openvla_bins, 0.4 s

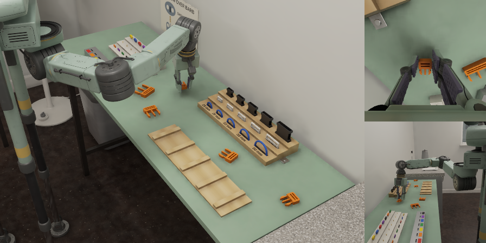R 7 -135 1612, -5 69 72, -96 17 -22, 28. Base. Camera 901, 0 -80 -60

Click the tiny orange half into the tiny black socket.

139 119 114 124 73 85 43 128 128 128
